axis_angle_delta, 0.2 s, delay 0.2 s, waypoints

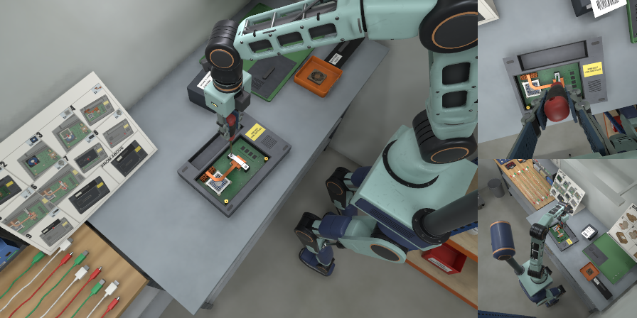R 462 239 191, -1 -1 -100, -1 -100 1, 31. Base. Camera 177 574 884, 27 -36 -89, -79 -61 0

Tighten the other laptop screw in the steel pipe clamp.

position: 0.0 -0.1 0.0; rotation: 0.00 0.00 1.00 28.5; gripper: 0.0
base: 0.0 0.0 0.0
